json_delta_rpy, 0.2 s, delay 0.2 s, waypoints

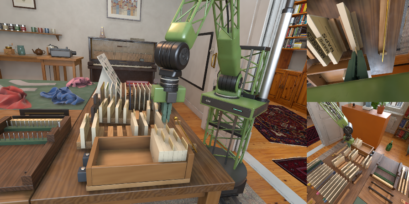R 816 115 82, 0 0 -100, -87 48 0, 2. Base. Camera 1241 492 346, -65 -69 -31, -74 67 7

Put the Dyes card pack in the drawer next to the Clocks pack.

{"arm": {"position": {"x": 0.8, "y": 0.7, "z": 64.2}, "rotation": {"roll": 0.0, "pitch": -0.1, "yaw": 0.0}, "grip": 0.00}, "base": {"forward": 0.2, "left": 0.3, "turn_left": 0.0}}
